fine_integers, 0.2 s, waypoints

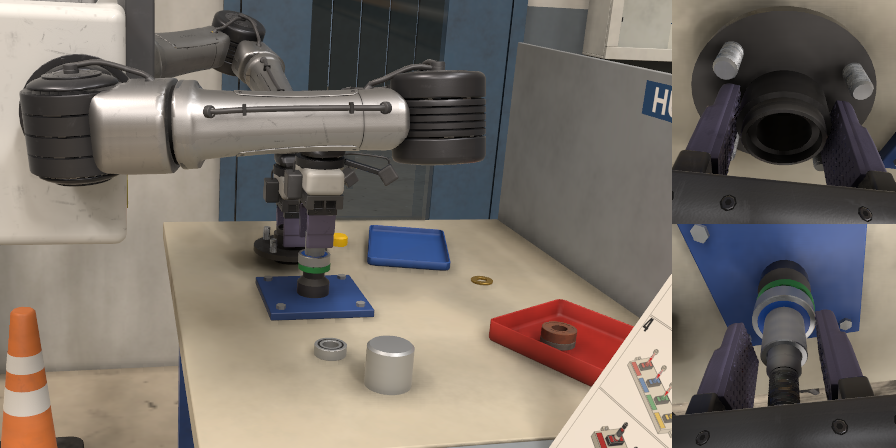R 356 26 103, 0 0 -100, 0 -100 0, 43. L 356 216 45, 0 0 -100, 0 -100 0, 58. Base. Camera 89 -1163 471, 23 93 -28, 97 -23 6
35635,2635,10274,-31390,36,-29,4305,35647,21595,4548,-31412,-1,30,5779,0,0,0

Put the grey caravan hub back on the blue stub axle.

35651,2527,13760,-31410,33,-80,4305,35680,21612,8235,-31488,-13,113,4778,0,0,0
